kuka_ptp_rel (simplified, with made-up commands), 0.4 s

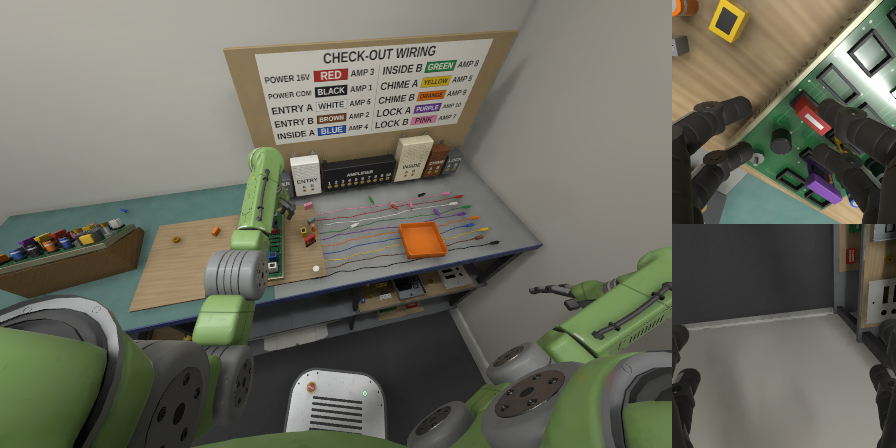R joints 56 -16 89 41 63 -152 -4, 319 -543 126, 0 0 -100, 98 20 0, 126, tips 18 -74 147, 18 74 147, -18 74 147, -18 -74 147. L joints 4 11 71 22 41 -126 4, 597 254 95, 4 7 -100, -82 58 1, 45, tips 18 30 146, 18 -30 147, -18 -31 146, -18 30 146. Torso joints 736. Base. Camera 108 6 716, 61 5 -79, 9 -100 0

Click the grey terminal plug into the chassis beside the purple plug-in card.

R: PTP_REL {A1 0.05, A2 -0.15, A3 0.12, A4 0.07, A5 0.06, A6 -0.04, A7 -0.01}
L: PTP_REL {A1 -7.81, A2 20.64, A3 -22.33, A4 -6.37, A5 -7.22, A6 12.24, A7 -1.06}
L: GRIP(45.7)
